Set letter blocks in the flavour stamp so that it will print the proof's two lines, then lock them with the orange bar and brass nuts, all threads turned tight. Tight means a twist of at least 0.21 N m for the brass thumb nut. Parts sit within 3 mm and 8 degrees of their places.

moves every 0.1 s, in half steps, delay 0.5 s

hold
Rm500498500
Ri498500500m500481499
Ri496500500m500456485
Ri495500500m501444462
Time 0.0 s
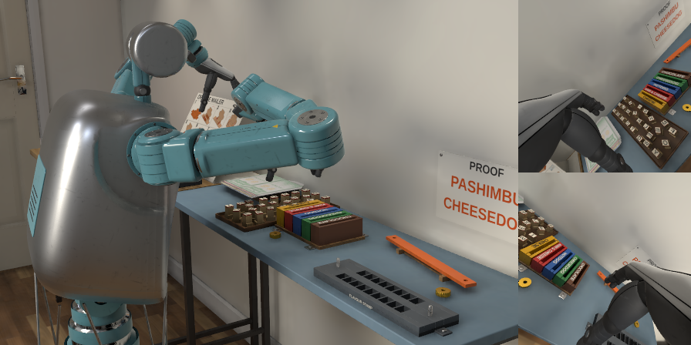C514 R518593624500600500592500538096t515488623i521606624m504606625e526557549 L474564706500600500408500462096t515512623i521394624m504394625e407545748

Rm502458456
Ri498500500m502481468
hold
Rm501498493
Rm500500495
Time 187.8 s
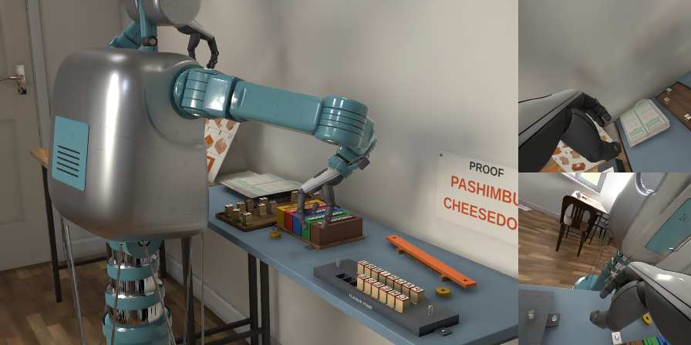C514 R528624629495597476401498510015t515526624i516568626m507544574e542556577 L458539752500600500423500436039t515481624i524426625m506426625e390532772

R450504629496540501500
R451504631498540500500e496514587
R450504629498540500500e490510589
R450504629498540500500e486510590
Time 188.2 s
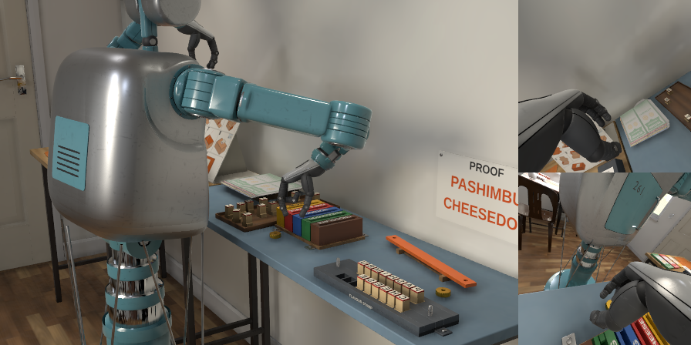C514 R517624656489596475407499537015t515526624i516568626m507544574e545560594 L458539752500600500423500436039t515481624i524426625m506426625e391532772

R450504629499540502500e480510591
R452504628499538502500e474508590
R456510619500536500500e467508586
R461520604500532500500e464512574
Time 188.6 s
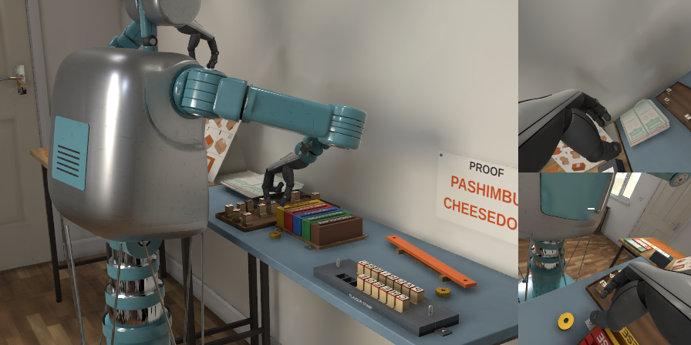C514 R506624682481595476421500561015t515526624i516568626m507544574e545564613 L458539752500600500423500436039t515481624i524426625m506426625e390532772

R475530568500522500500e472516548
R491534531e482518521
R500524508e493512504
hold
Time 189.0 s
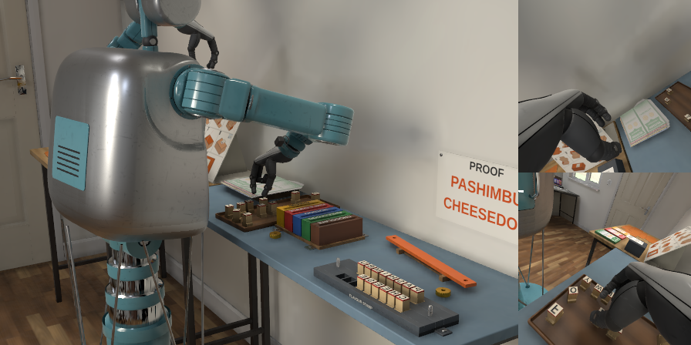C514 R496625708473594479440500580015t515526624i516568626m507544574e539565632 L458539752500600500423500436039t515481624i524426625m506426625e390532772

hold
hold
hold
R494502501
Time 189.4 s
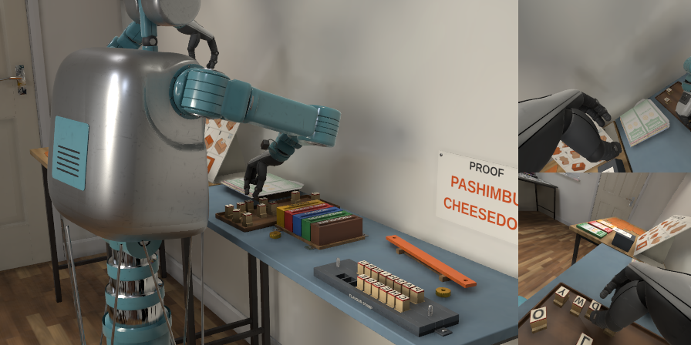C514 R492630717471594482447501585015t515526624i516568626m507544574e535568639 L458539752500600500423500436039t515481624i524426625m506426625e390532772

R490506502500502500500
R490518502
R494530501
R496530499
R500520500t500502500i499497500
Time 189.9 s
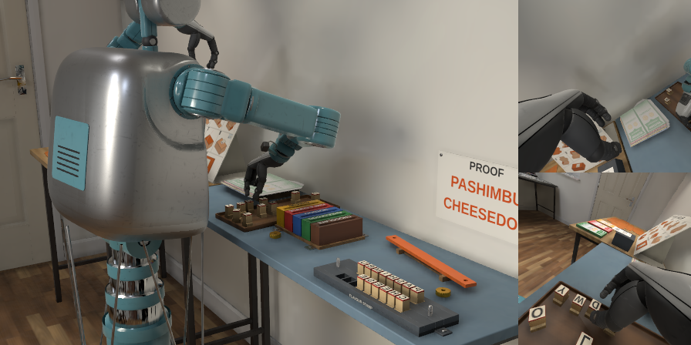C514 R492631717471594482448500585015t515526624i516568626m507544574e535569639 L458539752500600500423500436039t515481624i524426625m506426625e390532772

R500510500t500505500i499495500
Ri500494500
Rt500504500i500494500
Rt500504500i501494500
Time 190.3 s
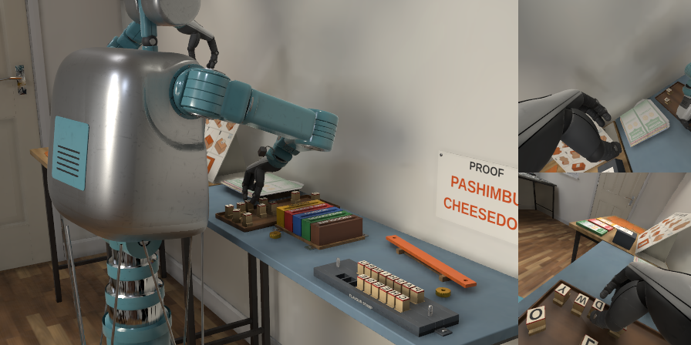C514 R490635718471594482448500586015t515526624i516568626m507544574e533571640 L458539752500600500423500436039t515481624i524426625m506426625e390532772

Ri501494500
Ri501495498
Rt501510497i502489496m500500497
Rt502517494i503484493
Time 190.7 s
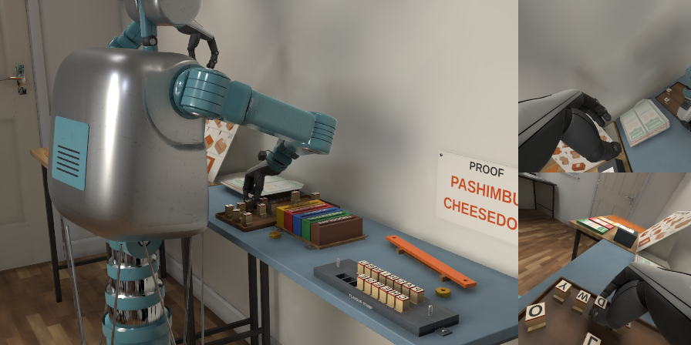C514 R490637718471594482448500586007t515531624i515562626m507544574e533572640 L458539752500600500423500436039t515481624i524426625m506426625e390532772

Rt502519493i503483493m500500497
R500498500t502519493i503482493m500500497
R500484500m500500497
R500466500t502518494m500500497
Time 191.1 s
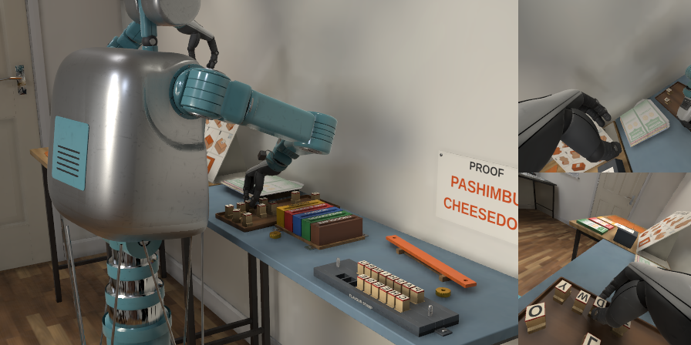C514 R490637718471594482448500586006t515531625i516559625m507544574e533572640 L458539752500600500423500436039t515481624i524426625m506426625e390532772

R500438500m500500497e518462496
R501422496e523452493
R511432477500508500500t503518494i501482493m500500497e532456468
R521456450500516500500e539466438
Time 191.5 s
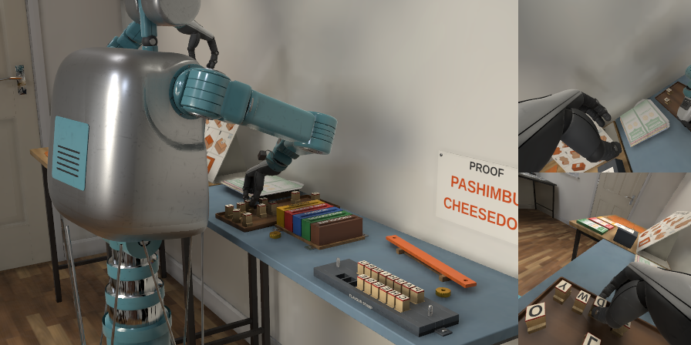C514 R490635718471594482448500586004t515532624i518559625m507544569e533572639 L458539752500600500423500436039t515481624i524426625m506426625e390532772

R539480413498528500500m500500497e546470397
R549494384498536500500e544470364
R553500368498540500500e533472342
R551500367498542500500m500501499e514476339
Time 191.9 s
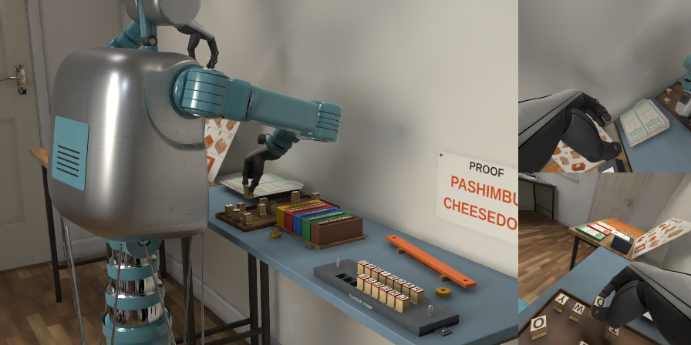C514 R492621715471594484452500588004t515532624i517559625m507544566e538563637 L458539752500600500423500436039t515481624i524426625m506426625e390532772

R551500369496542501500e494478335
R553500366496540501500e474476336
R553500366496540501500
R553502368496542501500
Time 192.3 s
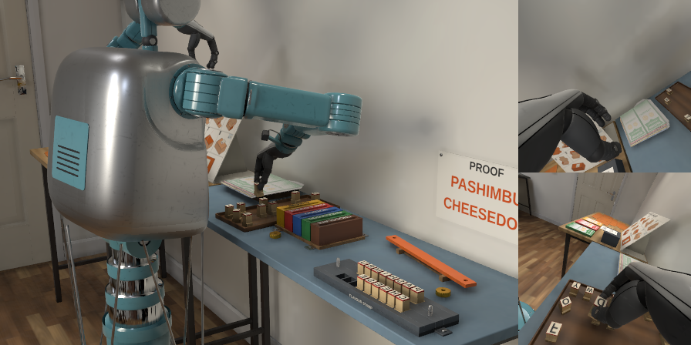C514 R501619694468594490472501596004t516532624i516559625m507544564e547557610 L458539752500600500423500436039t515481624i524426625m506426625e390532772

R553502368496542501500
R555502366496542501500
R555500368496542501500
R553500368496542501500
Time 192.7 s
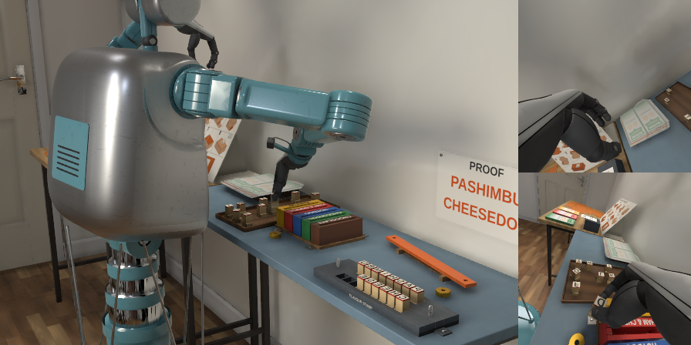C514 R512619667466594499502502600005t516532624i516559625m507545563e542552576 L458539752500600500423500436039t515481624i524426625m506426625e390532772

R553500368496540501500e385468420
R555500368498540500500
R553500368499542502500
R553502366497542503500
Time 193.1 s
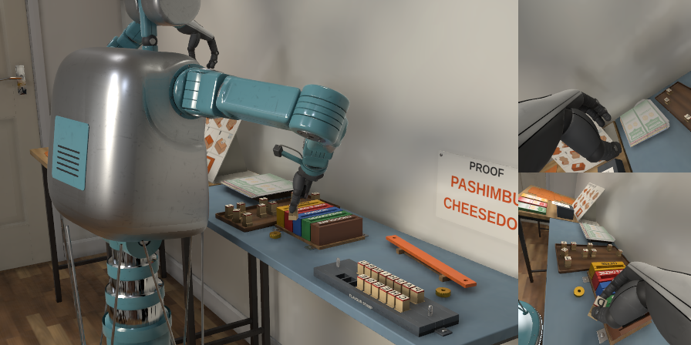C514 R524619636467594509536504593005t516532624i516559625m507545563e522545547 L458539752500600500423500436039t515481624i524426625m506426625e390532772

R553500368496542501500e416498476
R553500368498542500500
R548500374498540500500
R545502387498534500500
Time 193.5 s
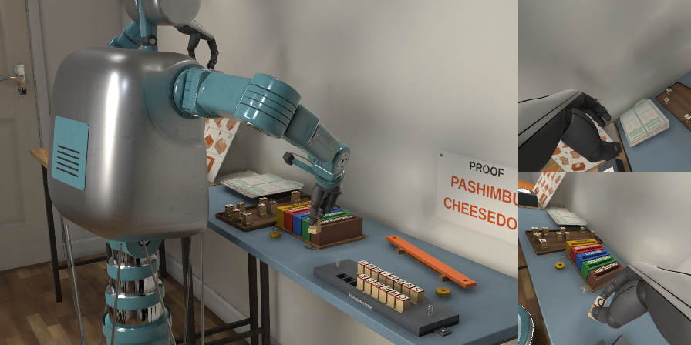C514 R534619612469594516559505580005t516532624i516559625m507545563e499539534 L458539752500600500423500436039t515481624i524426625m506426625e390532772

R530514425498524500500
R515528466498512500500
R506532490
R501528498
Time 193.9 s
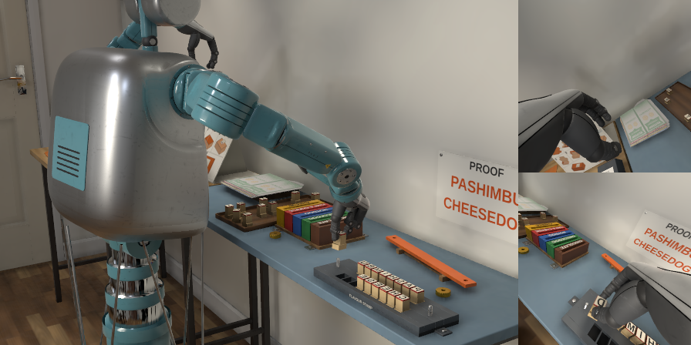C514 R545619585474594524580507559005t516532624i516559625m507545563e483539530 L458539752500600500423500436039t515481624i524426625m506426625e390532772

R500516500
hold
hold
hold
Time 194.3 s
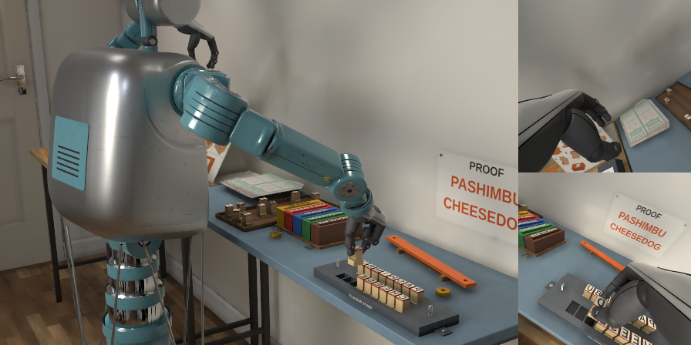C514 R550625575477594526586508550005t516532624i516559625m507545563e482542529 L458539752500600500423500436039t515481624i524426625m506426625e390532772

R498512500
R498524500500502500500
R500528502
R500528502
R500522500
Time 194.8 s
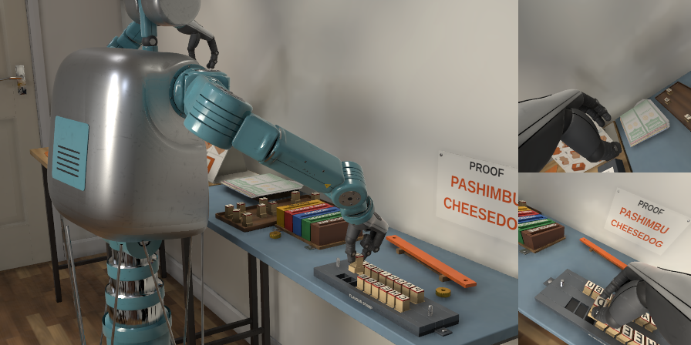C514 R550626575477594526586508550005t516532624i516559625m507545563e483543529 L458539752500600500423500436039t515481624i524426625m506426625e390532772

R500514500
R502506501500502500500
R505504503
R500506500504500491500
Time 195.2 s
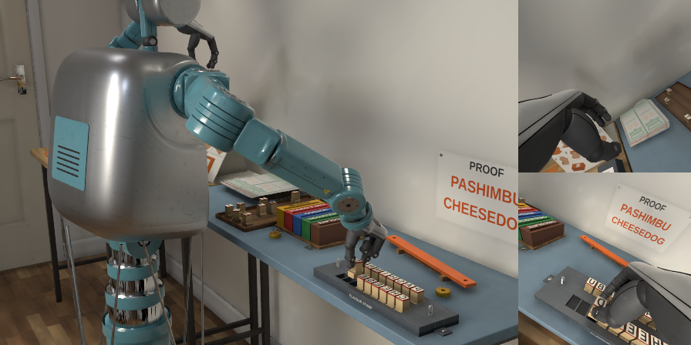C514 R550631576477594526587508549005t516532624i516559625m507545563e485545530 L458539752500600500423500436039t515481624i524426625m506426625e390532772

R493508496508500484500
R493506496509500486500
hold
hold
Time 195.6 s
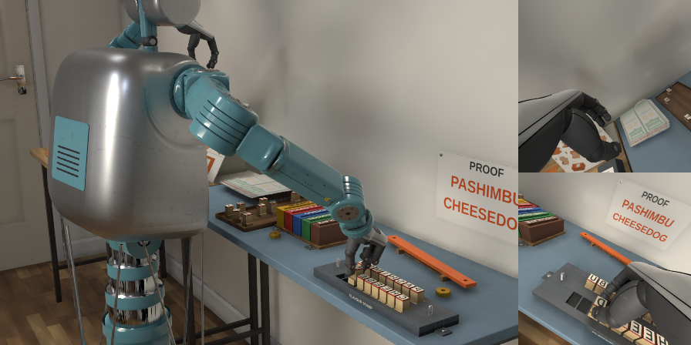C514 R550633576477594526587508548005t516532624i516559625m507545563e486546530 L458539752500600500423500436039t515481624i524426625m506426625e390532772

hold
hold
R498504500501500498500
R498508499t501514496i502487496
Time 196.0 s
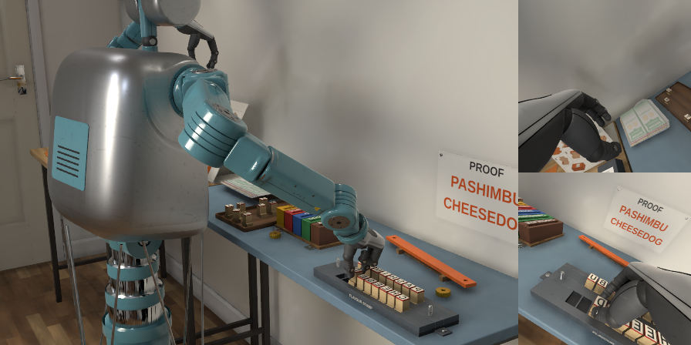C514 R549634575485594531587498549005t516532624i516559625m507545563e479552530 L458539752500600500423500436039t515481624i524426625m506426625e390532772

R498508499501500498500t501505499i501495499
Rt500499500i500501500
Rt500498500
Rt500498500i500501500
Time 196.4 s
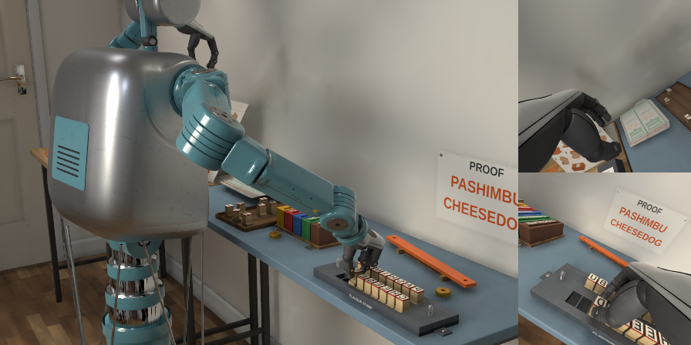C514 R549635575486594531587497549005t516532624i516559625m507545563e479552530 L458539752500600500423500436039t515481624i524426625m506426625e390532772

Rt500498500i499502500
Rt500495500i499506500m500500502
Rm500501504
Rt500498500m500499507
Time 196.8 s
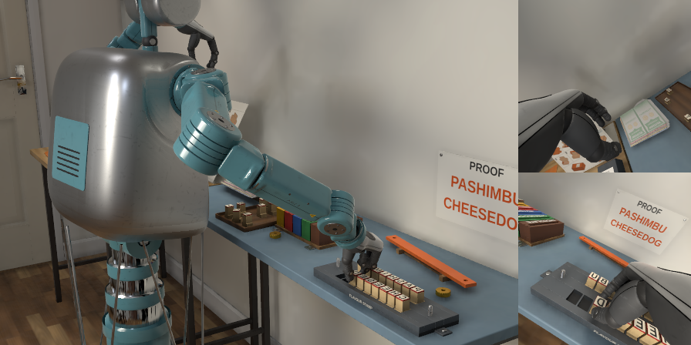C514 R549636575487594531587496549008t516530624i516561626m507545563e478554530 L458539752500600500423500436039t515481624i524426625m506426625e390532772

Ri500502500m500499504
R500496500m500497505
R500476502m499499504
R496456507500496500500
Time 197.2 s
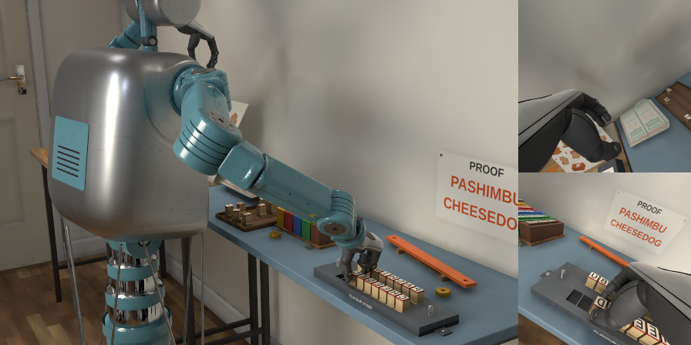C514 R549636575487594531587496549014t515526624i515566626m507545565e478554530 L458539752500600500423500436039t515481624i524426625m506426625e390532772

R482456535498480499500
R465468570495460497500m500501502
R450484602493444496500
R442494618492434494500
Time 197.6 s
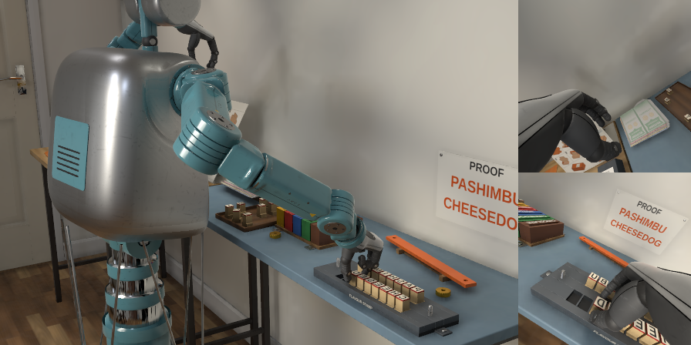C514 R549632575487594531587496549014t515526624i515568626m506543572e478553530 L458539752500600500423500436039t515481624i524426625m506426625e390532772

R437500624494430493500
R437500624494430493500
R437500624496430493500
R435500624498430492500
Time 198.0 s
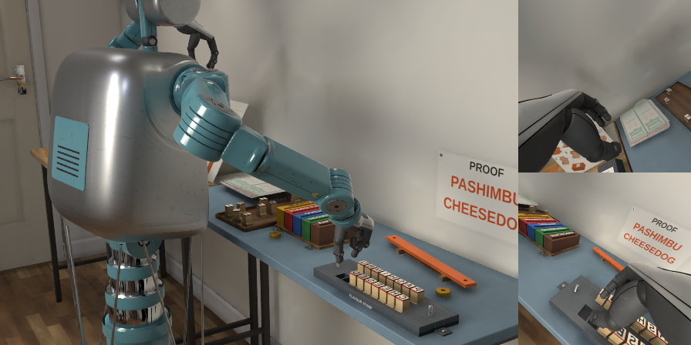C514 R541627591481596522568497573015t515526624i515568626m506543574e481547529 L458539752500600500423500436039t515481624i524426625m506426625e390532772

R435500624498432490500
R435500624500432490500
R433500625500430492500
R432502623502430491500e626510643
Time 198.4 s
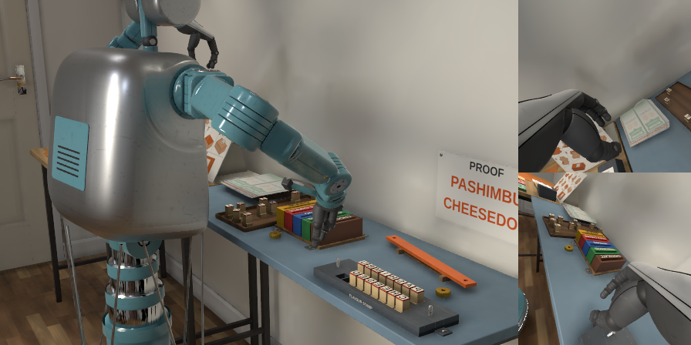C514 R527627616479597507523498597015t515526624i515568626m506544574e500545534 L458539752500600500423500436039t515481624i524426625m506426625e391532772

R432500623504430491500
R434500622504430491500
R432500623506430492500
R432500623508430492500e532514688
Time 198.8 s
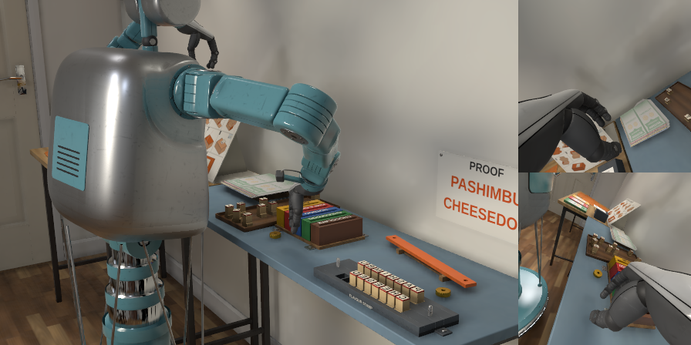C514 R515627639484599498479499598015t515526624i515568626m506544574e528548553 L458539752500600500423500436039t515481624i524426625m506426625e391532772

R432502621508430492500e506516683
R434502620509432494500e483524672
R438504611509436496500e466532652
R444506595507444496500e456532627
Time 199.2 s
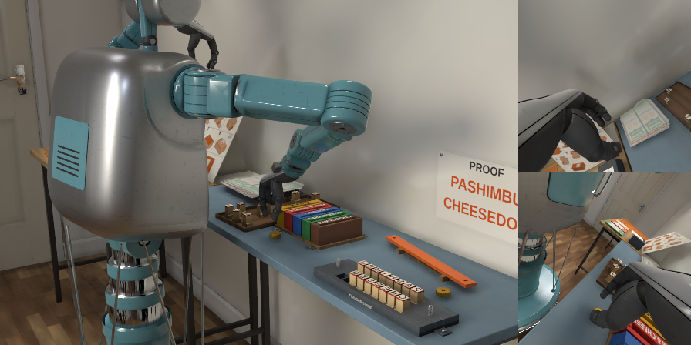C514 R502628664492600494434499575015t515526624i515568626m506544574e546550590 L458539752500600500423500436039t515481624i524426625m506426625e390532772

R463510560506464499500e465524580
R484512526504484499500
R497510505
hold
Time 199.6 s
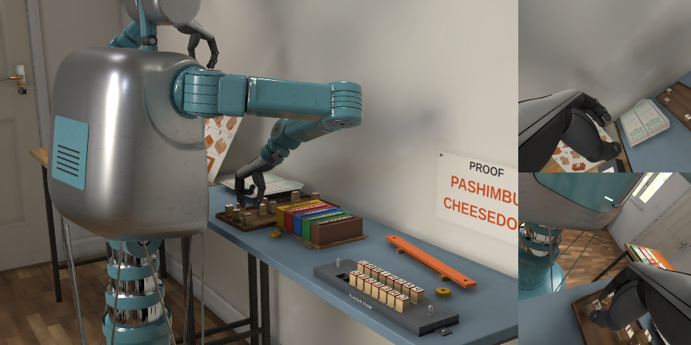C514 R488628689499600498406500535015t515526624i515568626m506544574e544555626 L458539752500600500423500436039t515481624i524426625m506426625e390532772

hold
hold
hold
R497502497
